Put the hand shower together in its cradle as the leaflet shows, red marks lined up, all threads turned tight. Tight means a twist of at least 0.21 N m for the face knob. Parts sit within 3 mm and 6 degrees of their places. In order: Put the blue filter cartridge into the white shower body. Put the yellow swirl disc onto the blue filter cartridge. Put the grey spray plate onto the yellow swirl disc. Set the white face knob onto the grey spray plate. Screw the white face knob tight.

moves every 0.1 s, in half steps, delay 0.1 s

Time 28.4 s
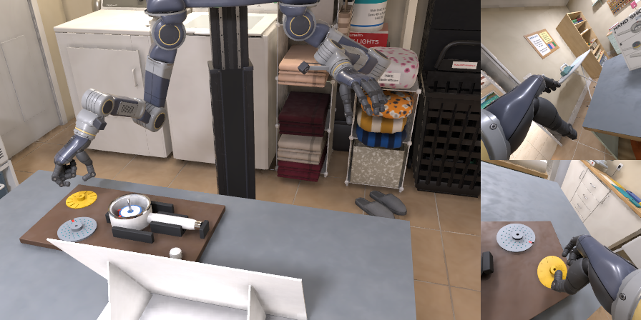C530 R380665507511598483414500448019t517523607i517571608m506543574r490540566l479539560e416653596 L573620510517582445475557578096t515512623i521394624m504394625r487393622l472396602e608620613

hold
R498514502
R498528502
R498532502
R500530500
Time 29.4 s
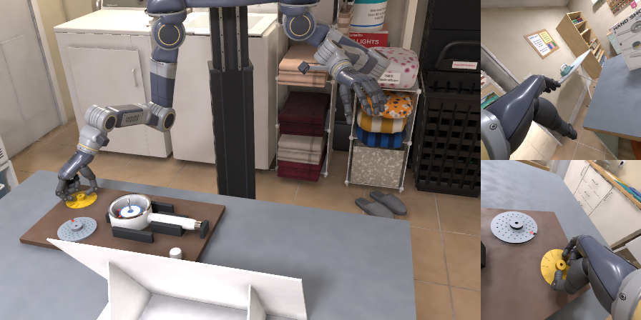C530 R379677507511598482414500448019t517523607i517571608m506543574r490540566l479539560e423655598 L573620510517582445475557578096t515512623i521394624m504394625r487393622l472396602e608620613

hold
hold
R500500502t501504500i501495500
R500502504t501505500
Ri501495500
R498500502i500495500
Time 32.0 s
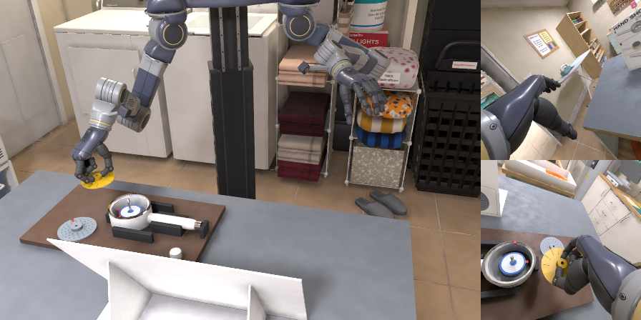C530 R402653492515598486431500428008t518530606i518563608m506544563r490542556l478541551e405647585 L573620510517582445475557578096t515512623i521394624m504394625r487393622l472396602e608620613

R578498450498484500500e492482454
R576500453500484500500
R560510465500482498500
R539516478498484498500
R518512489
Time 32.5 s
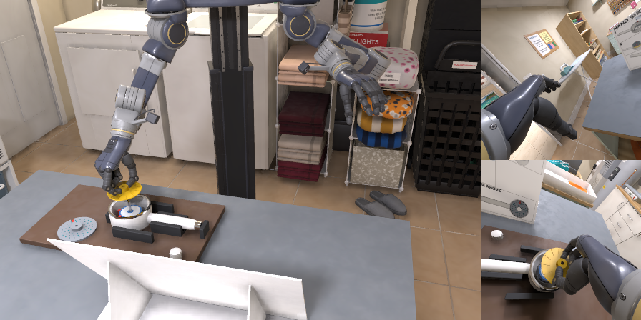C530 R421655480517598488443500418008t518530606i518563608m506544563r490542556l478542551e404643573 L573620510517582445475557578096t515512623i521394624m504394625r487393622l472396602e608620613

hold
R498500502500498500500
R498500502
hold
hold
hold
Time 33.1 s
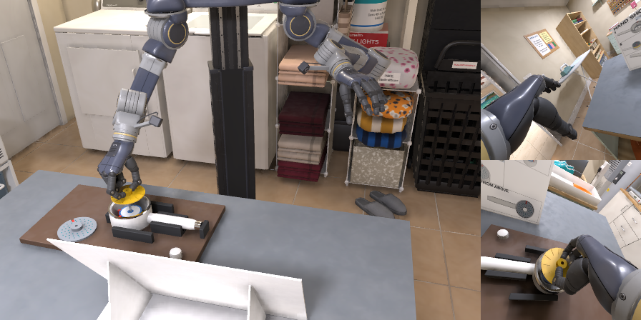C530 R423656479517598489445500416008t518530606i518563608m506544563r490542556l478542551e405643573 L573620510517582445475557578096t515512623i521394624m504394625r487393622l472396602e608620614

R498502504
R498506504
R498508502498500502500
R498508502
R498508502
R498508502
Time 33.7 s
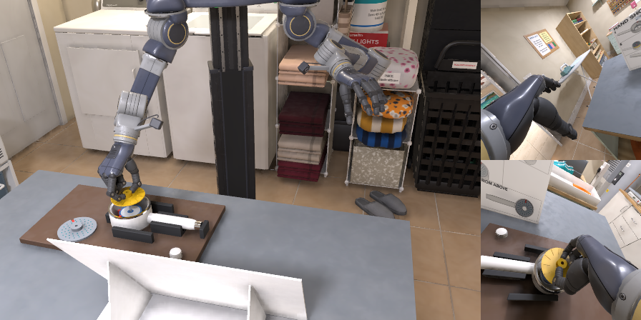C530 R422658479517598488445499416008t518530606i518563608m506544563r490542556l478542551e406644574 L573620510517582445475557578096t515512623i521394624m504394625r487393622l472396602e608620613

R500508502
R500506502
R500506502
R500504502
R500502504
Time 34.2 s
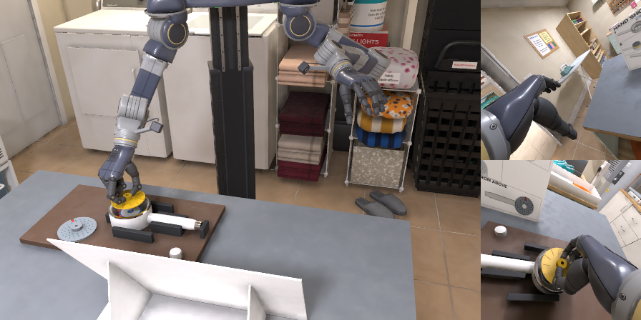C530 R422660479516598488445499416008t518530606i518563608m506544563r490542556l478542551e407645575 L573620510517582445475557578096t515512623i521394624m504394625r487393622l472396602e608620613

hold
hold
hold
R498510502
R498522502
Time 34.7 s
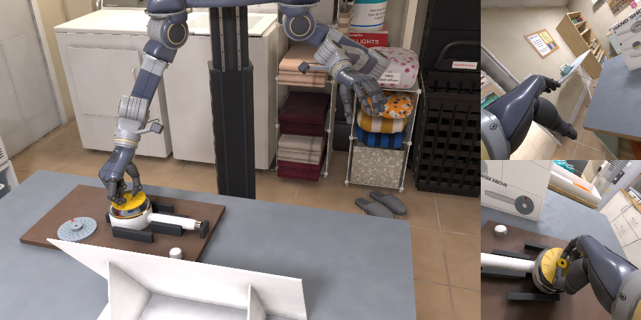C530 R422661479516598488445499416008t518530606i518563608m506544563r490542556l478542551e407646576 L573620510517582445475557578096t515512623i521394624m504394625r487393622l472396602e608620613

R500528502
R500528502e502504508
R500522502
R500516502
R500512502
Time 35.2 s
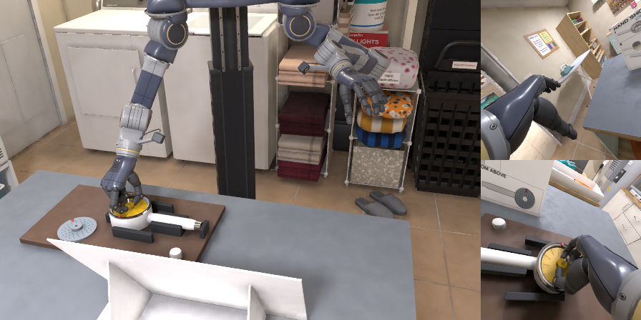C530 R422668479516598488445499416008t518530606i518563608m506544563r490542556l478542551e408647579 L573620510517582445475557578096t515512623i521394624m504394625r487393622l472396602e608620613

R498508502
hold
hold
R500500500t500503498i501494497m500501500r500501500
R500498500t500501499i500498499m500501500
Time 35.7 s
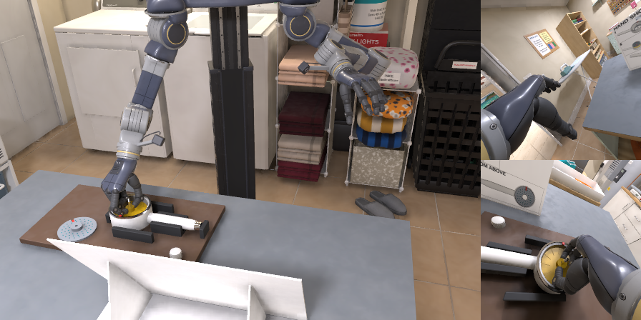C530 R422669479517598488445499416008t518530606i518562608m506544563r490542556l478542551e409648579 L573620510517582445475557578096t515512623i521394624m504394625r487393622l472396602e608620613

R498494498t500499500i500501500m500499500r500499500
R498488498t500497500i500502500m500499500r500499500
R498472500t500496500i500503500
R498454502t500495501i500504499
R500434504t499492500i499509499m500500505r500500503l501498504
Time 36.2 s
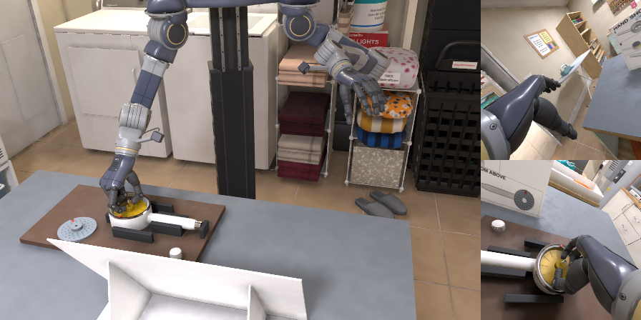C530 R422665479516598488445499416013t518527607i518565608m506544563r490542556l478542551e408647578 L573620510517582445475557578096t515512623i521394624m504394625r487393622l472396602e608620613

R496418502502502502500t499494500m500500506r500499503l500499503
R472420497504512504500m500500506r500499507l501498506e466458451
R444436493506524506500m500500506e466456453
R419466488506528508500m500500505l500500503e472464467
R407494484506528508500m500500504r500500502l500500502e479474479
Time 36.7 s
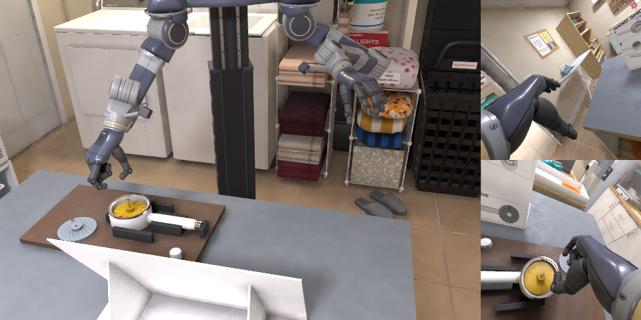C530 R413646478512599489436499423023t517520607i517573607m506544571r490541563l479539557e401638567 L573620510517582445475557578096t515512623i521394624m504394625r487393622l472396602e608620614

R403514484508528508500r500500502l500500502e483480487
R409528484508528508500m500500501e487484489
R427550487508526506500t499500500r500500502
R450570492508526506500
R476568495508528508500
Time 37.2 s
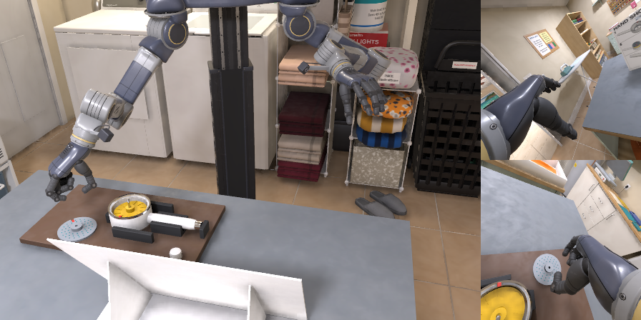C530 R390655473504600496418501443023t517520607i517574607m506544574r490541566l478539559e397633563 L573620510517582445475557578096t515512623i521394624m504394625r487393622l472396602e608620613

R494554498506526508500
R500528502504516504500
R500508504
hold
hold
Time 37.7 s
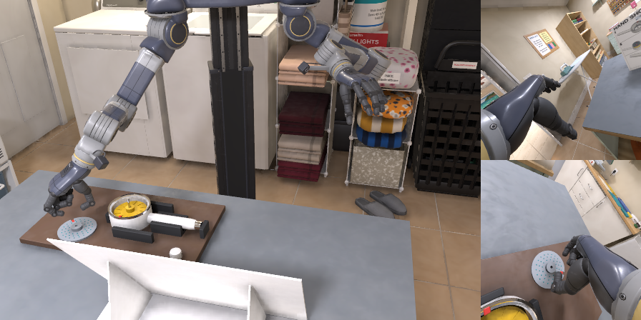C530 R388664473500600500410500456023t516520607i517574607m506544574r490541566l478539559e400634561 L573620510517582445475557578096t515512623i521394624m504394625r487393622l472396602e608620613

R500514500
R500528500
R500532502
R500530502
R500530502
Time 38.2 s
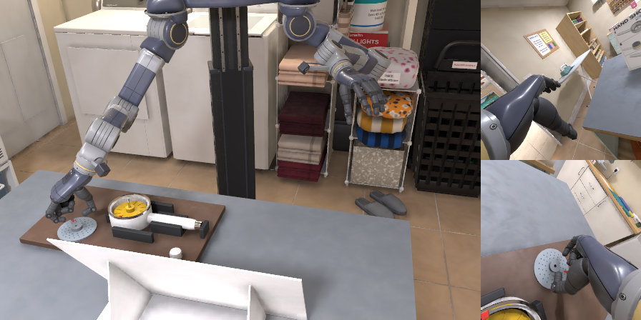C530 R388670473500600500410500456023t516520607i517574607m506544574r490541566l478539559e402636562 L573620510517582445475557578096t515512623i521394624m504394625r487393622l472396602e608620613

R500530502e500502504
R500524502
R498518502
R500510502
hold
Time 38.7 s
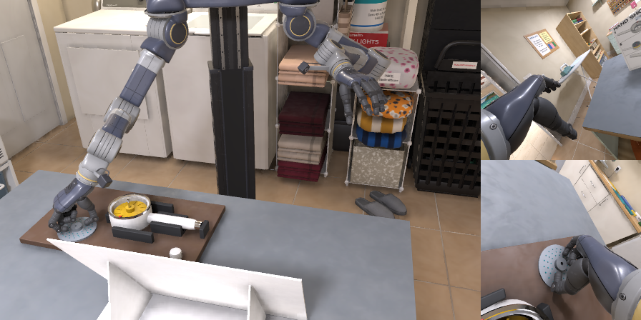C530 R387677473500600500410500456023t516520607i517574607m506544574r490541566l478539559e402637563 L573620510517582445475557578096t515512623i521394624m504394625r487393622l472396602e608620613

hold
Rt501505500i500496501
hold
Ri501495500
Rt500503500i500495500
Ri501495500
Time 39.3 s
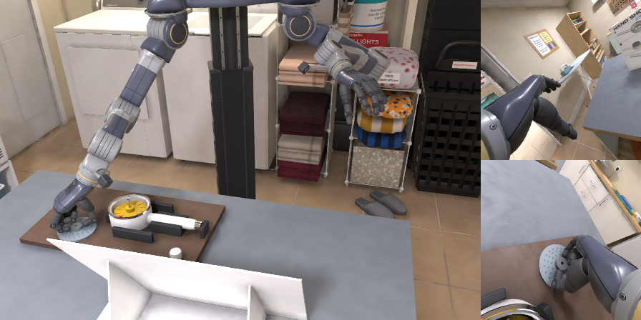C530 R388677473500600500410500456016t517525607i517569608m506544574r490541566l478539559e402637563 L573620510517582445475557578096t515512623i521394624m504394625r487393622l472396602e608620613

Ri500495500
Rt500499500i500499500
Rt500500499i500498499r500500499
R500500502500498500500t501503498i501497498m500500497r500500497l501500498
R500498502t500506498i501495498
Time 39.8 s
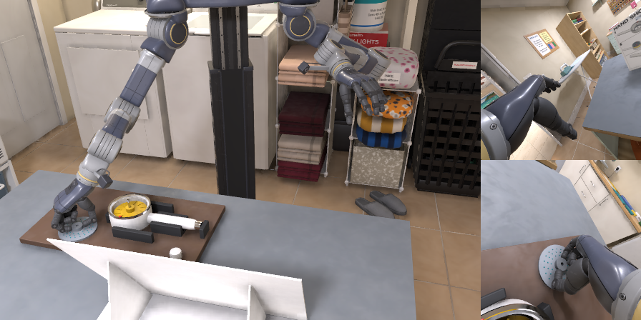C530 R388677473500600500410500455014t517525607i517566608m506544574r490541566l478539559e402637563 L573620510517582445475557578096t515512623i521394624m504394625r487393622l472396602e608620613

R500488502t500505498m500500497r500500497l501500497
R500476502t500506498i501493498m500500497r500500497
R500464502m500500497l500500498
R500456502500498500500m500500497r500500497l500500498
R500452502500486500500m500500497l500500498
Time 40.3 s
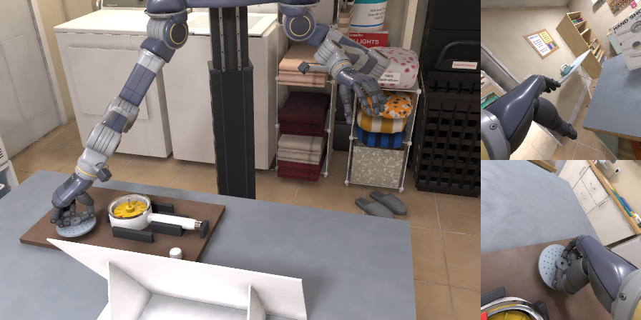C530 R388672473500600500411500455012t517527606i518565608m506544569r490540561l479539555e402636563 L573620510517582445475557578096t515512623i521394624m504394625r487393622l472396602e608620613

R500452502500470500500m500500497r500500497l500501498
R500452502500454500500
R502452502500442500500m500500497r499501497l500501498e469492527
R510456506500436500500e467490528
R518458507500434500500e473490525
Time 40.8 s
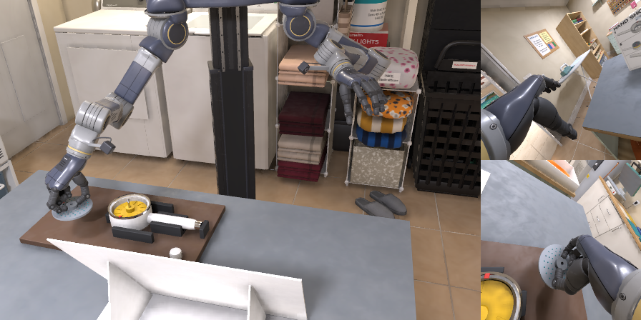C530 R388659473500600500435500424012t517527607i518565608m506544564r490541557l479541552e396635566 L573620510517582445475557578096t515512623i521394624m504394625r487393622l472396602e608620614

R526466507500434498500m500501499r500501499l500501499e479490519
R534474508500434498500e483492515
R540484510500434500500e487494513
R544492510498434500500e488494509
R544496510500434498500
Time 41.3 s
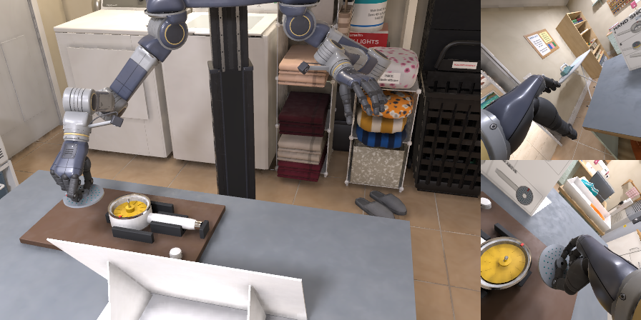C530 R397652475500600500492500400012t517527607i518565608m506545563r490542556l478542551e391632572 L573620510517582445475557578096t515512623i521394624m504394625r487393622l472396602e608620613

R545498512500434498500
R544500510500434500500
R544500510500434500500
R544498510500434500500
R545498512500434500500
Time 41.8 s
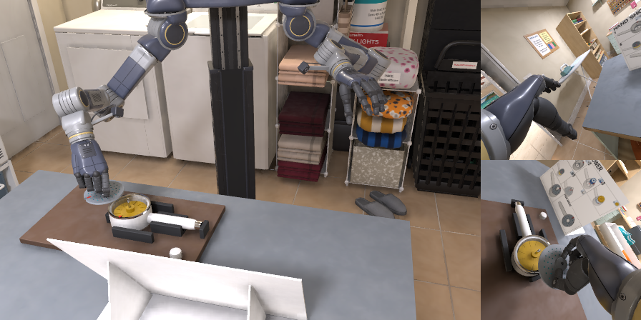C530 R410652477500600500552500415012t517527607i518565608m506545563r490542556l478542551e389630570 L573620510517582445475557578096t515512623i521394624m504394625r487393622l472396602e608620613

R545500512500434498500e498474466
R545502512500436498500
R540508510500448500500
R534514508500462500500
R520512505500480500500
